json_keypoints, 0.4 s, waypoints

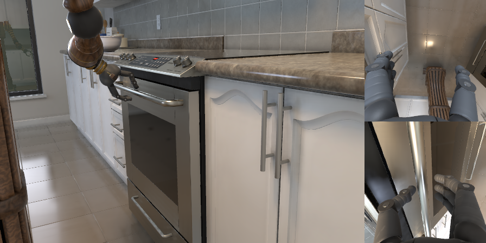R 500 -568 775, 0 -74 -67, 1 67 -74, 39, tips 0 -29 144, 23 28 146, 0 28 146, -23 28 146. L 699 237 982, 0 0 -100, 0 -100 0, 126, tips 0 76 145, 23 -74 147, 0 -74 147, -23 -74 147. Camera -820 -133 975, 87 -44 -24, -46 -89 -3
{"right": {"points": [500.8, -479.2, 855.8, 500.3, -588.0, 797.3, 500.6, -548.4, 753.4], "thumb": [0.0, -29.3, 144.4], "index": [23.0, 27.5, 146.3], "middle": [0.0, 27.5, 146.3], "ring": [-23.0, 27.5, 146.3]}, "left": {"points": [698.7, 236.7, 1102.1, 698.6, 163.7, 982.0, 698.7, 309.8, 982.1], "thumb": [0.0, 75.8, 144.9], "index": [23.0, -74.1, 146.5], "middle": [0.0, -74.1, 146.5], "ring": [-23.0, -74.1, 146.5]}}

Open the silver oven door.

{"right": {"points": [501.0, -497.0, 845.5, 500.8, -596.7, 776.8, 501.0, -575.2, 753.1], "thumb": [0.0, -14.6, 144.6], "index": [23.0, 14.3, 146.6], "middle": [0.0, 14.3, 146.6], "ring": [-23.0, 14.3, 146.6]}, "left": {"points": [699.1, 236.7, 1102.0, 699.0, 163.7, 981.9, 699.1, 309.8, 982.0]}}
